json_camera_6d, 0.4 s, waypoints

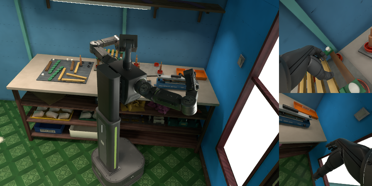R 397 -27 1619, -8 80 59, 78 -32 54, 81, tips 13 -10 103, 18 89 104, 3 90 105, -11 90 102, -24 88 86. L -216 -442 2236, -4 80 60, -1 60 -80, 47, tips 12 -10 104, 18 -69 105, 3 -69 105, -11 -69 103, -23 -72 92. Base. Camera 1184, 8 -80 -59
{"right": {"position": [0.397, -0.027, 1.619], "rotation": [-0.624, -0.506, 0.596, 0.777, -0.320, 0.542], "gripper": 0.081, "thumb": [0.013, -0.010, 0.103], "index": [0.018, 0.089, 0.104], "middle": [0.003, 0.090, 0.105], "ring": [-0.011, 0.090, 0.102], "little": [-0.024, 0.088, 0.086]}, "left": {"position": [-0.216, -0.442, 2.236], "rotation": [0.999, 0.038, 0.015, -0.011, 0.603, -0.798], "gripper": 0.047, "thumb": [0.012, -0.010, 0.104], "index": [0.018, -0.069, 0.105], "middle": [0.003, -0.069, 0.105], "ring": [-0.011, -0.069, 0.103], "little": [-0.023, -0.072, 0.092]}, "base": [0.000, 0.000, 0.000]}

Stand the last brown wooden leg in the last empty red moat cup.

{"right": {"position": [0.397, -0.027, 1.620], "rotation": [-0.623, -0.506, 0.596, 0.778, -0.321, 0.541], "gripper": 0.081, "thumb": [0.013, -0.010, 0.103], "index": [0.018, 0.089, 0.104], "middle": [0.003, 0.090, 0.105], "ring": [-0.011, 0.090, 0.102], "little": [-0.024, 0.088, 0.086]}, "left": {"position": [-0.377, -0.440, 2.213], "rotation": [0.936, -0.167, 0.310, 0.348, 0.580, -0.737], "gripper": 0.047, "thumb": [0.012, -0.010, 0.104], "index": [0.018, -0.069, 0.105], "middle": [0.003, -0.069, 0.105], "ring": [-0.011, -0.069, 0.103], "little": [-0.024, -0.071, 0.092]}, "base": [0.000, 0.000, 0.000]}
